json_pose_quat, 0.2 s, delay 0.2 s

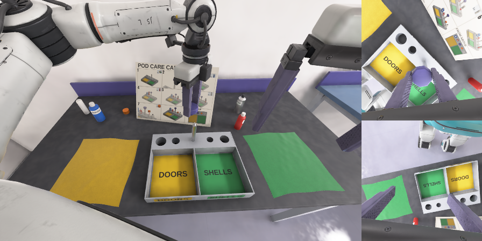R 349 -130 359, 0 0 -100, 0 100 0, 128. L 490 98 237, 0 0 -100, 97 -26 0, 46. Base. Head 18 46. Camera 146 25 538, 66 21 -72, 31 -95 0
{"right": {"position": [0.349, -0.130, 0.359], "rotation": [0.000, 0.000, 1.000, 0.001], "gripper": 0.128}, "left": {"position": [0.490, 0.098, 0.237], "rotation": [0.000, -0.794, -0.608, 0.000], "gripper": 0.046}, "base": [0.000, 0.000, 0.000], "head": [0.313, 0.803]}

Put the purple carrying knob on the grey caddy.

{"right": {"position": [0.353, -0.145, 0.348]}, "left": {"position": [0.493, 0.089, 0.224], "rotation": [0.000, -0.779, -0.627, 0.002], "gripper": 0.036}}
